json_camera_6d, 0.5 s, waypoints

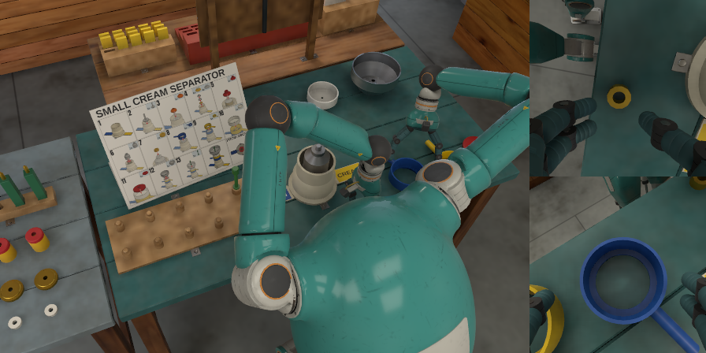R 436 -56 1434, -10 91 39, -99 -14 8, 119, tips 0 -69 146, 12 67 147, -12 67 147. L 257 80 1336, -1 60 80, -50 -70 52, 38, tips 0 28 145, 12 -27 147, -12 -27 147. Base. Camera 1174, 2 -60 -80
{"right": {"position": [0.436, -0.056, 1.434], "rotation": [-0.131, 0.379, -0.916, -0.986, -0.144, 0.081], "gripper": 0.119, "thumb": [0.000, -0.069, 0.146], "index": [0.012, 0.067, 0.147], "middle": [-0.012, 0.067, 0.147]}, "left": {"position": [0.257, 0.080, 1.336], "rotation": [-0.867, 0.390, -0.310, -0.498, -0.696, 0.517], "gripper": 0.038, "thumb": [0.000, 0.028, 0.145], "index": [0.012, -0.027, 0.147], "middle": [-0.012, -0.027, 0.147]}, "base": [0.000, 0.000, 0.000]}

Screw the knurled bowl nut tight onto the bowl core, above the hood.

{"right": {"position": [0.436, -0.056, 1.434], "rotation": [-0.131, 0.380, -0.916, -0.986, -0.143, 0.082], "gripper": 0.119, "thumb": [0.000, -0.069, 0.146], "index": [0.012, 0.066, 0.147], "middle": [-0.012, 0.067, 0.147]}, "left": {"position": [0.252, 0.110, 1.378], "rotation": [-0.768, 0.501, -0.399, -0.640, -0.618, 0.456], "gripper": 0.039, "thumb": [0.000, 0.028, 0.145], "index": [0.012, -0.027, 0.147], "middle": [-0.012, -0.027, 0.147]}, "base": [0.000, 0.000, 0.000]}
